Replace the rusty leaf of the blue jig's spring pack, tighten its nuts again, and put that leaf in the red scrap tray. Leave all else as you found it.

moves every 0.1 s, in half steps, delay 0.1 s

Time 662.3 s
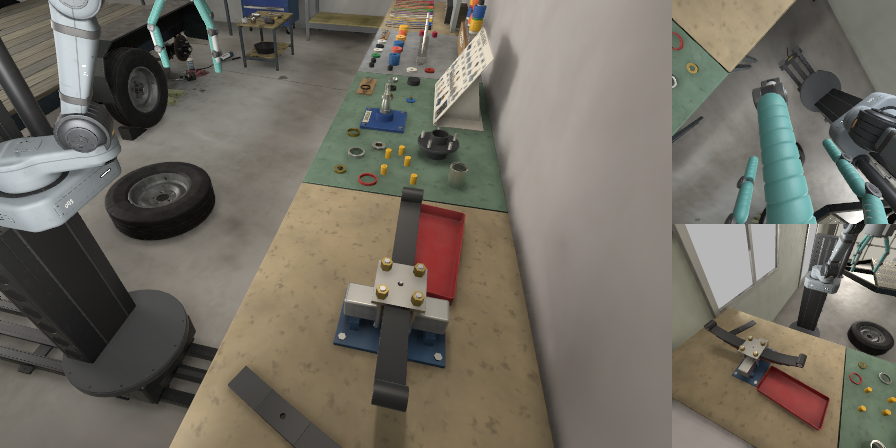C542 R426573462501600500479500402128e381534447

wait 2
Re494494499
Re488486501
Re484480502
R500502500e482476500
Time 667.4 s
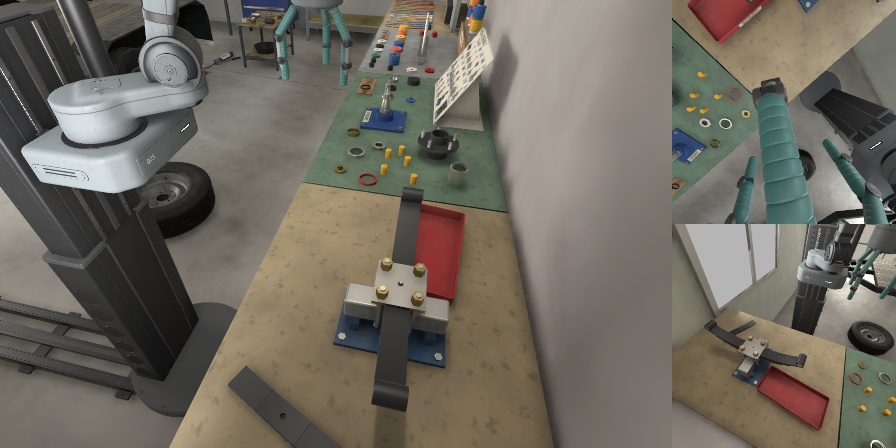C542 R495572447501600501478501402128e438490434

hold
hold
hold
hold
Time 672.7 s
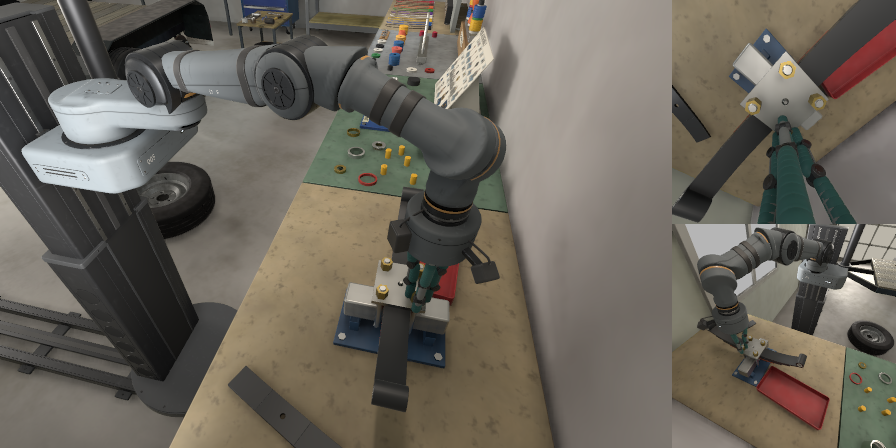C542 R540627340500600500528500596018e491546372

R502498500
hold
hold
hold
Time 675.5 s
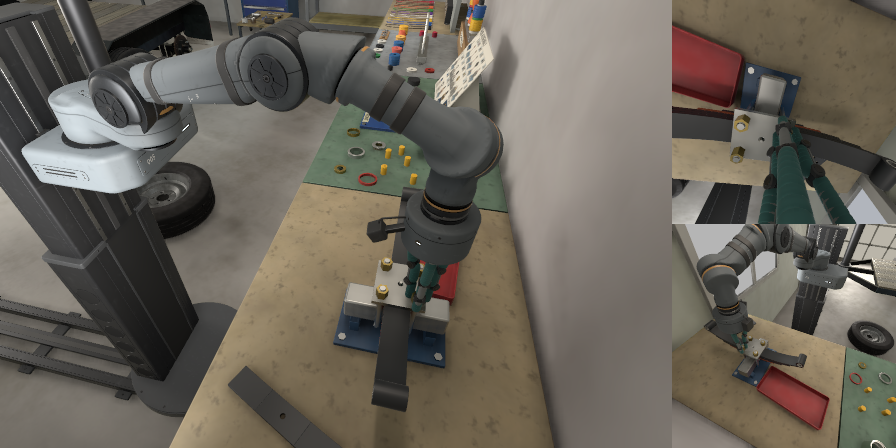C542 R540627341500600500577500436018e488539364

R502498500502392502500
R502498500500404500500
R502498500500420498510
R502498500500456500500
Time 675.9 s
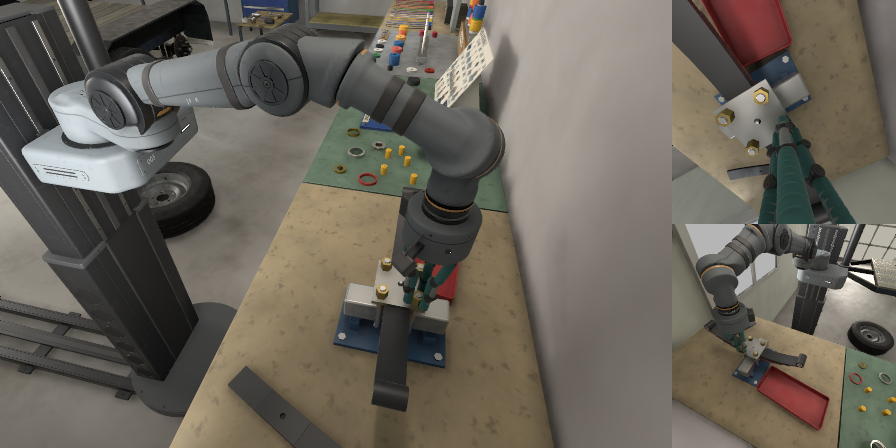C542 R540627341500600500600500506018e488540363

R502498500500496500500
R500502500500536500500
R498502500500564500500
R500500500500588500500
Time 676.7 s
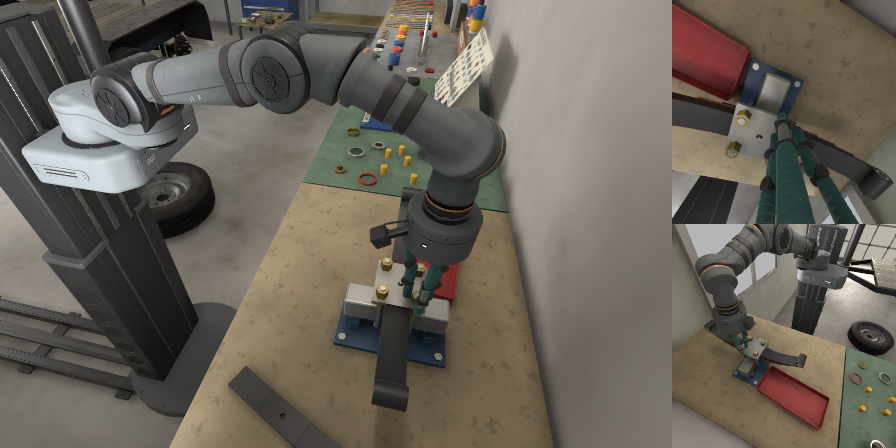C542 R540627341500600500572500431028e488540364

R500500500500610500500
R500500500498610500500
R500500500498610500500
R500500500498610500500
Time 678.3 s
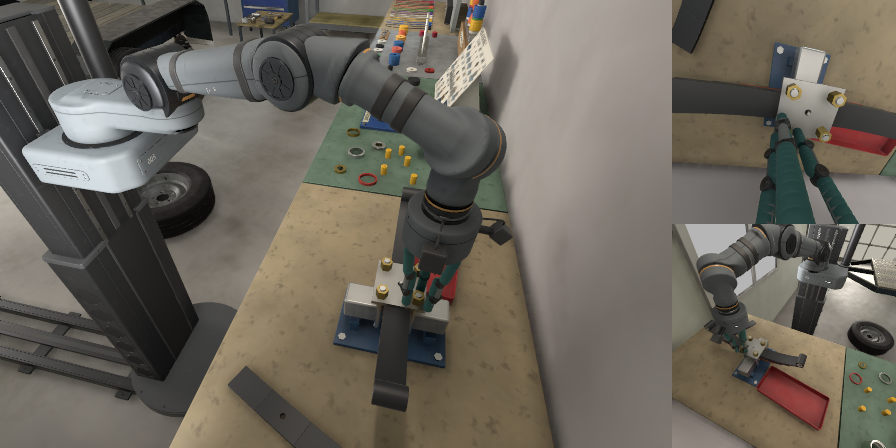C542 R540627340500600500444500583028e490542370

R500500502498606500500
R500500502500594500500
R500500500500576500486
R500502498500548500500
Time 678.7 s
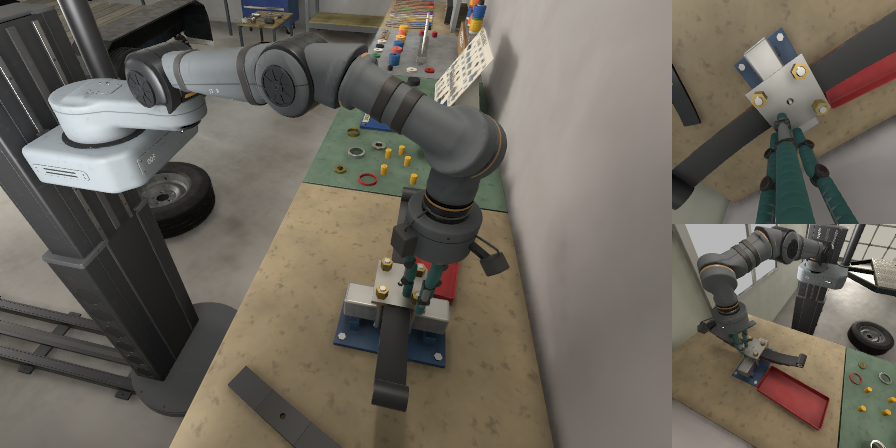C542 R540627340500600500516500599028e491545372

R500502500500522500500
hold
R502500500
hold
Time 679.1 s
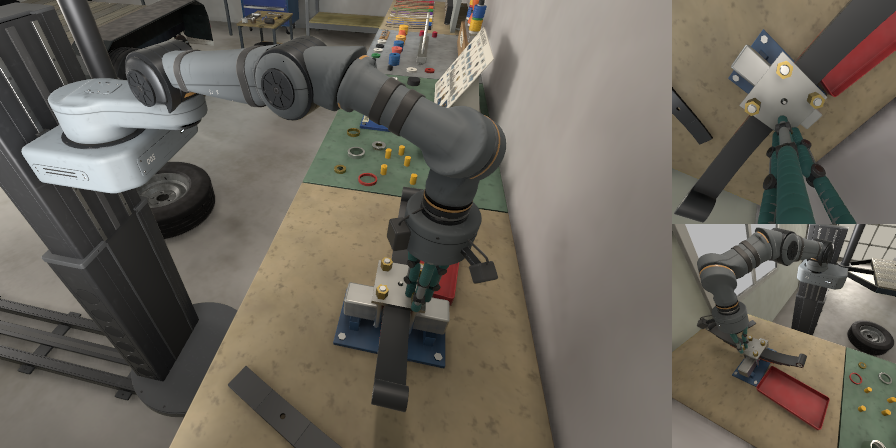C542 R540627340500600500532500595018e490546372

hold
R502500500500464500500
R502500500500426500500
R502500500500406500500
R502500500500396500500
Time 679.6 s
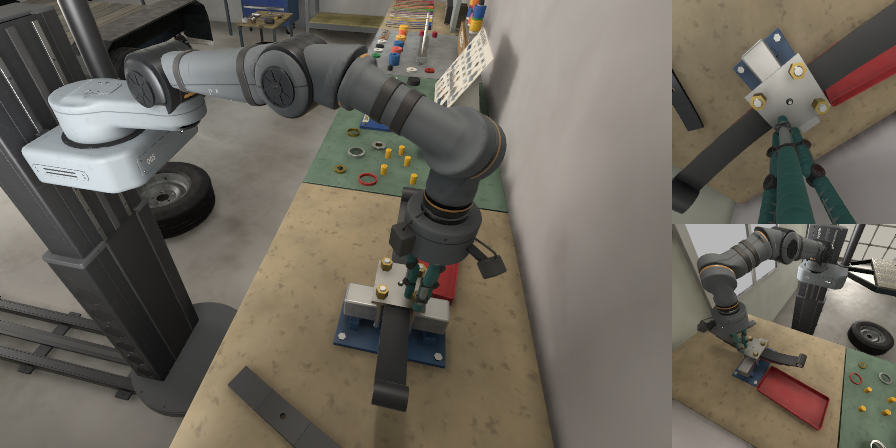C542 R540627340500600500505500600018e491545371

R502500500500390500500
R502500500502390500500
R502500500502390500500
R502500500502390500500
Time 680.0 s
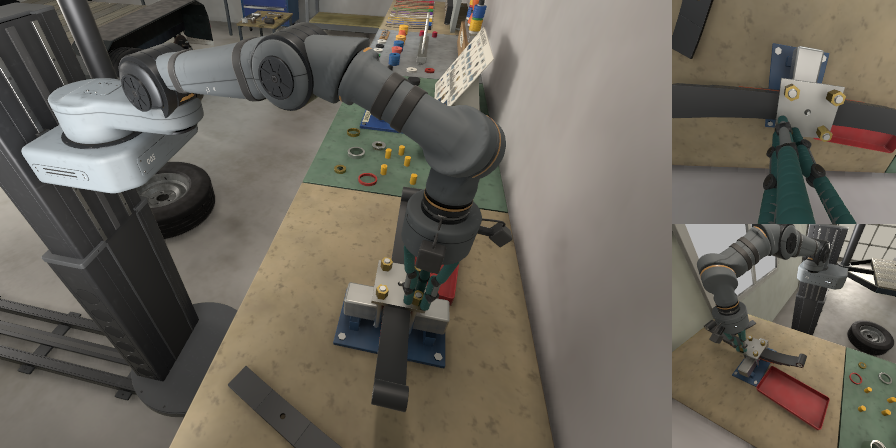C542 R540627340500600500424500565018e490541369

R502500500502390500500
R502500500502390500500
R502500500502390500500
R502500500502390500500
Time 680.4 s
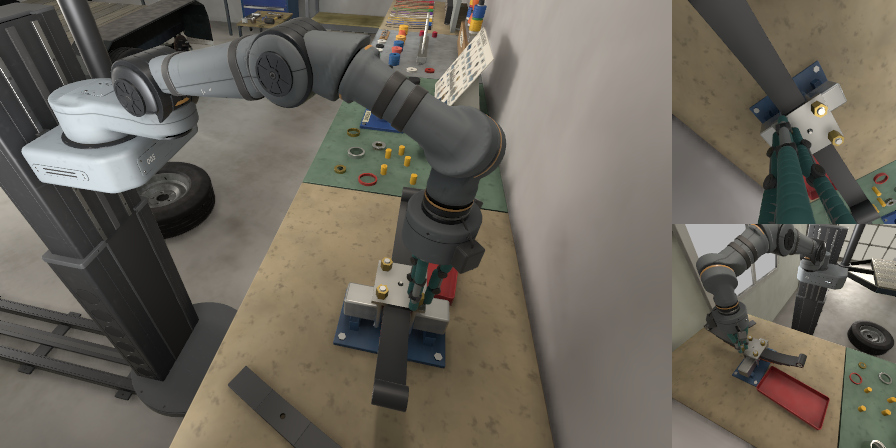C542 R540627341500600500400500497018e490540368

R502500500502390500500
R502500500502390500500
R502500500502390500500
R502500500502390500500
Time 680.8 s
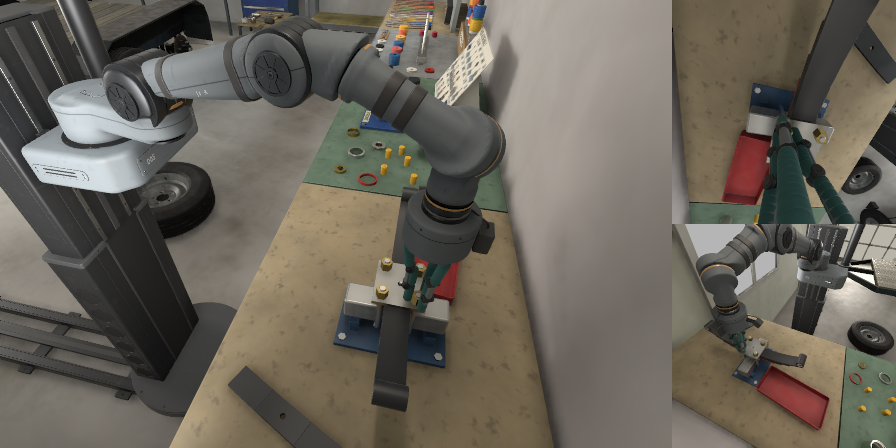C542 R540627341500600500435500424018e489539366

R502500500502390500500
R502500500502390500500
R502500500500390500500
R502500500500390500500
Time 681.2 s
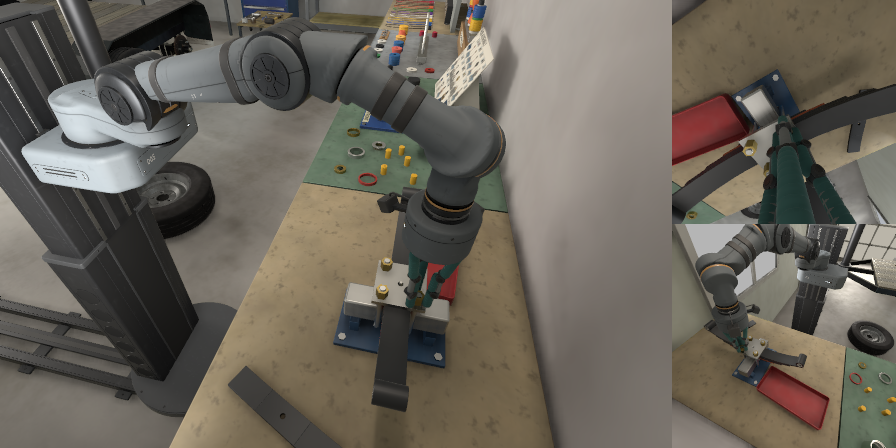C542 R540627341500600500512500401018e488539365

R502500500502390500500
R502500500502390500500
R502500500500390500500
R502500500500392500500
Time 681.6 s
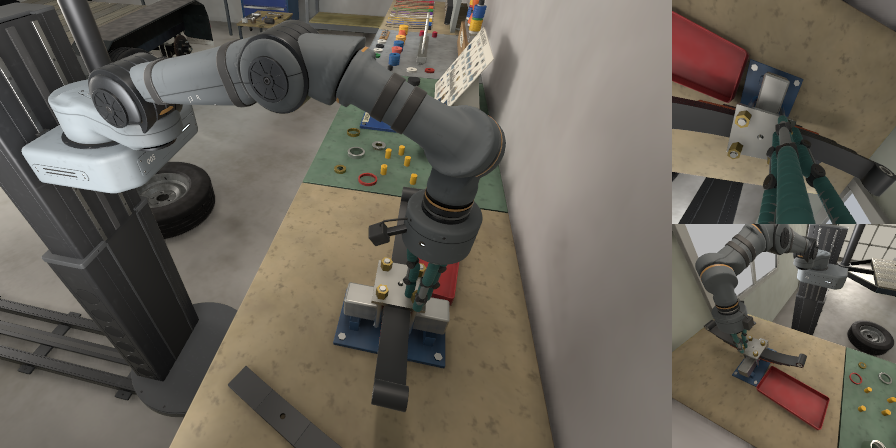C542 R540627341500600500588500452018e488540364

R502500500502402500500
R502500500500418500510
R502500500500454500500
R502500500500494500500
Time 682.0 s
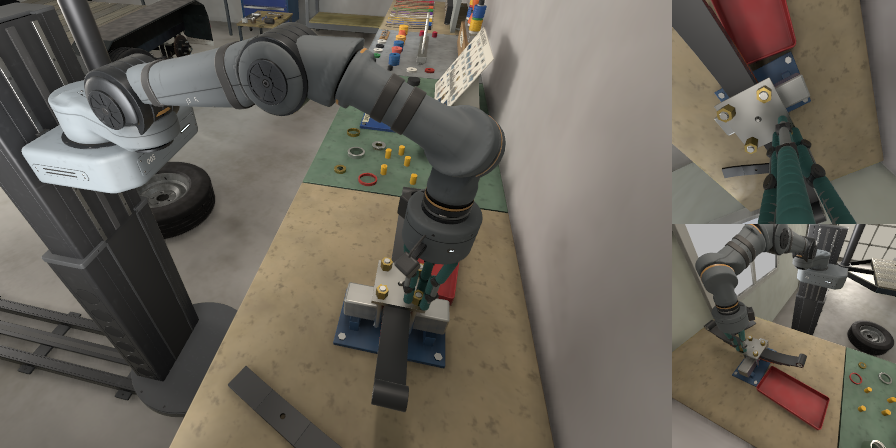C542 R540627341500600500599500513019e487540363

R500500498500534500500
R498500500500566500500
R500500500500588500500
R500500500500602500500
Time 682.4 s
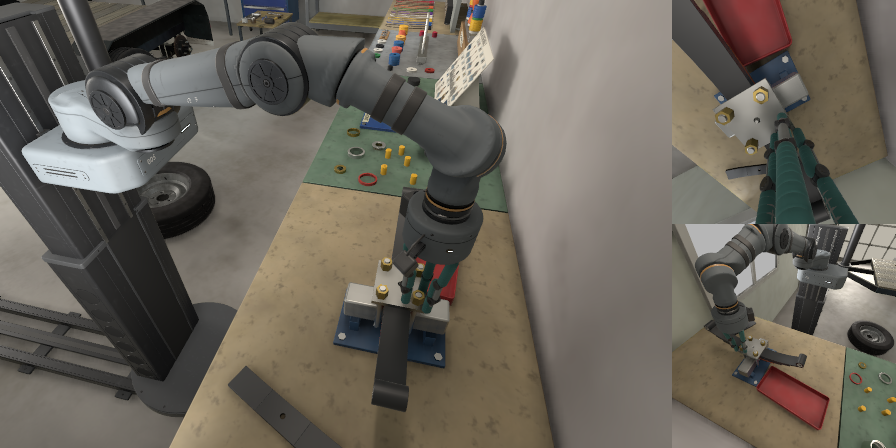C542 R540627340500600500599500484028e488540364

R500500500498608500500
R500500500498610500500
R500500500500610500500
R500500500500610500500
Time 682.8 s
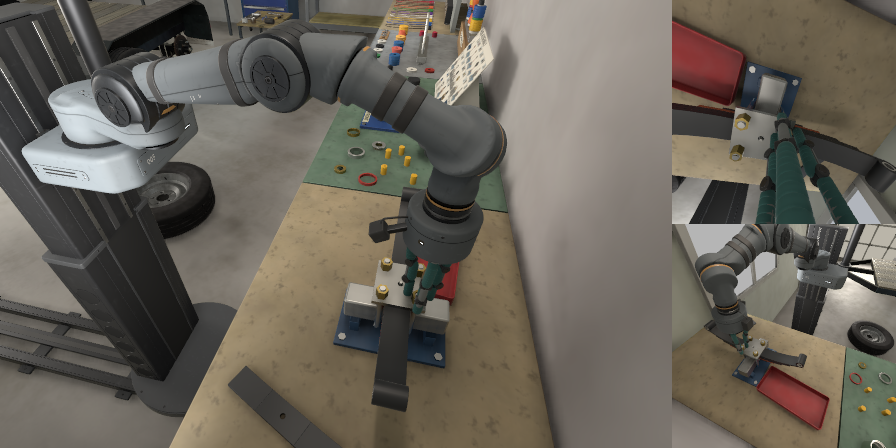C542 R540627340500600500564500423028e488539364

R500500500498610500500
R500500502498610500500
R500500500498610500500
R500500500498610500500
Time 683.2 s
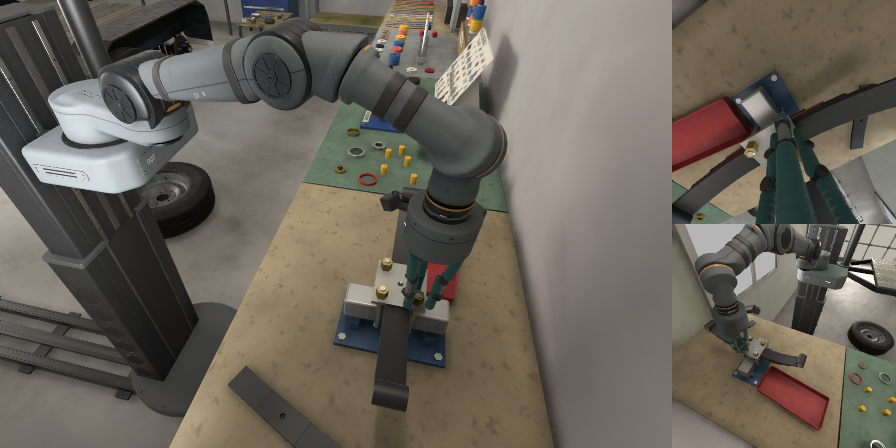C542 R540627341500600500486500401028e489539366

R500500500500610498500
R500500500500610498500
R500500500498610500500
R500500500498610500500
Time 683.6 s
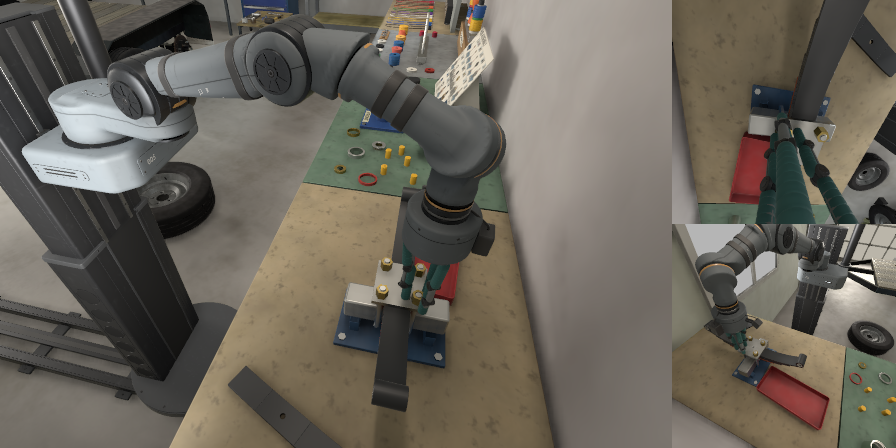C542 R540627340500600500412500453028e490539368

R502500500498610500500
R500500500500610500500
R500500500500610500500
R500500500498608500500
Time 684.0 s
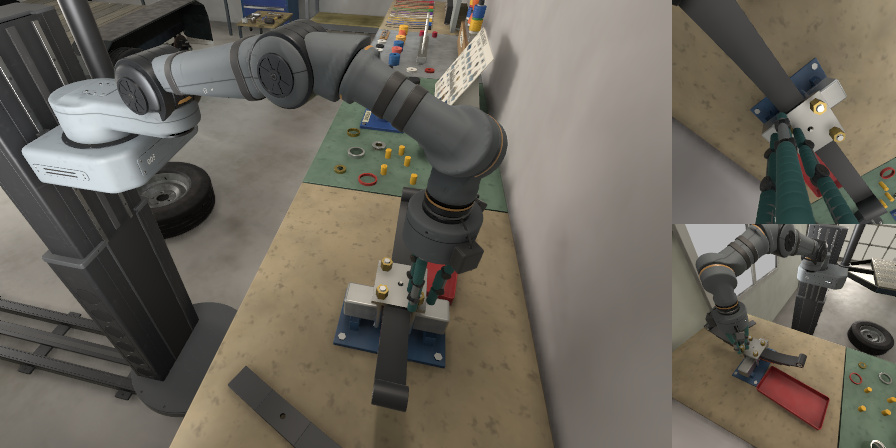C542 R540627340500600500403500524028e490540369

R500500500498608500500
R500500500498610500500
R500500500498610500500
R500500500500608500500
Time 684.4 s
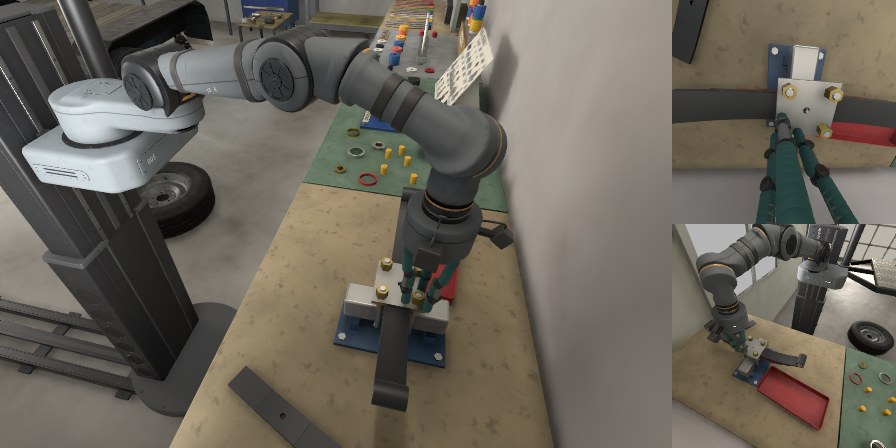C542 R540626340500600500453500588028e490543371

R500500500500594500500
R500500500498576500486
R500500500498548500500
R500500500500522500500
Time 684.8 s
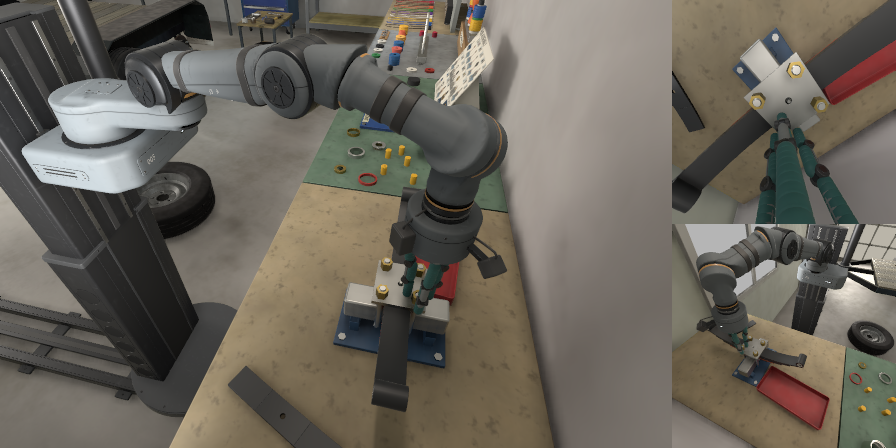C542 R540626340500600500522500598028e491546372

hold
R502500500500500500500
hold
hold
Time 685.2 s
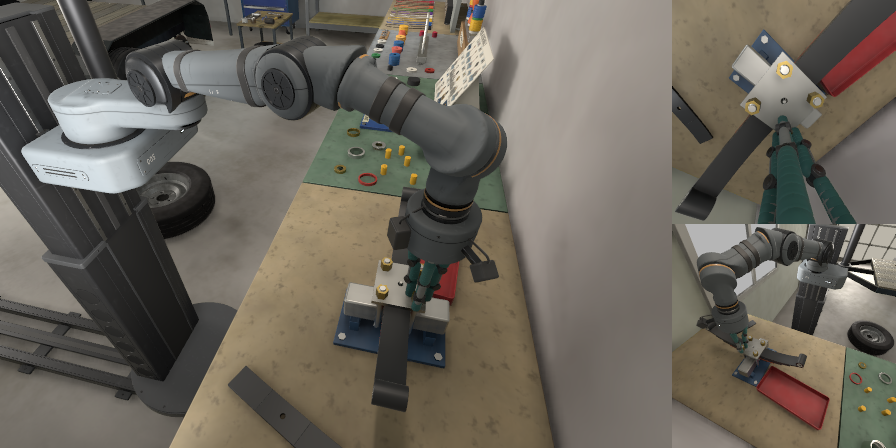C542 R540626340500600500532500595019e491546372

hold
hold
R502500500500464500500
R502500500500428500500
R502500500500406500500
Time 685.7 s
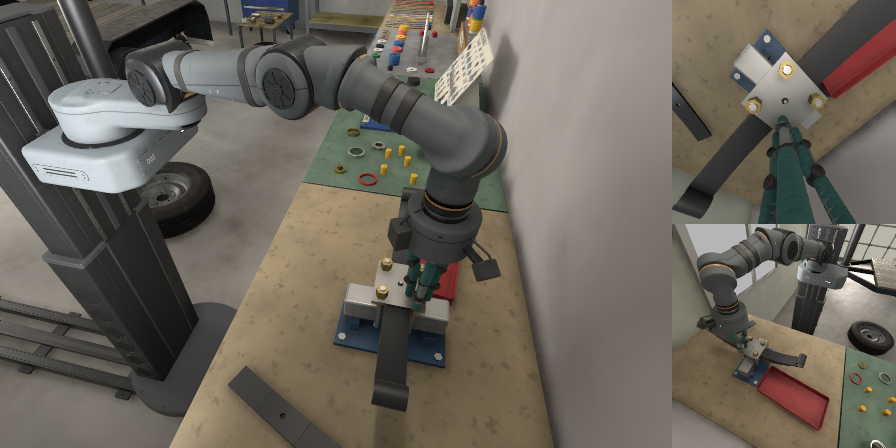C542 R540626340500600500521500598018e491546372

R502500500502394500500
R502500500502390500500
R502500500502390500500
R502500500502388500500
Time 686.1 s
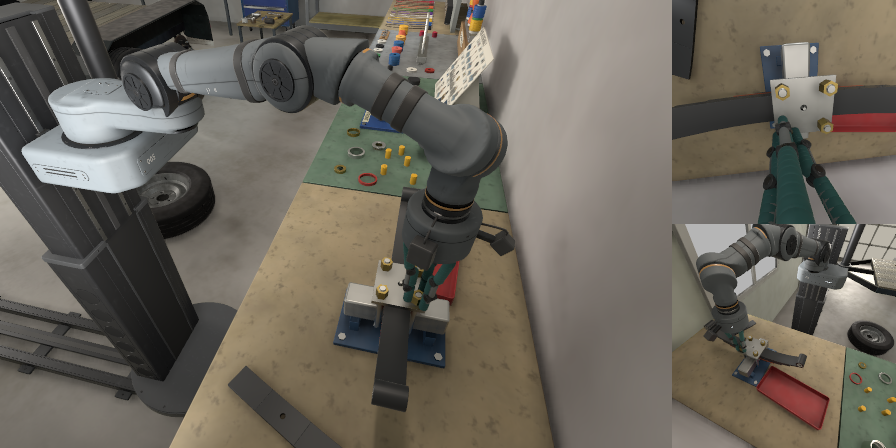C542 R540626340500600500448500585018e490542370

R502500500502390500500
R502500500502390500500
R502500500502390500500
R502500500502390500500
